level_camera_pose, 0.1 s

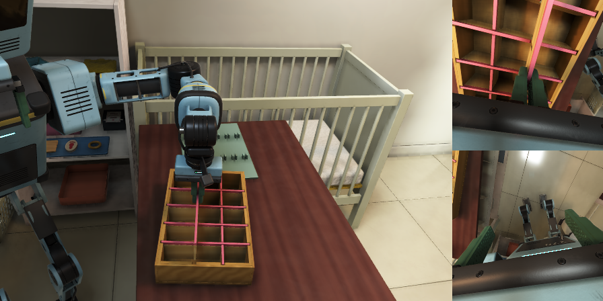R -393 367 534, 0 100 0, -75 0 -66, 110. L -26 641 681, 0 100 2, -100 0 -3, 4. Base. Camera 772, 4 58 81, 100 -7 0
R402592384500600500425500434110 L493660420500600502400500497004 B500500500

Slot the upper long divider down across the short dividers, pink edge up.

L493661420500600502400500497000
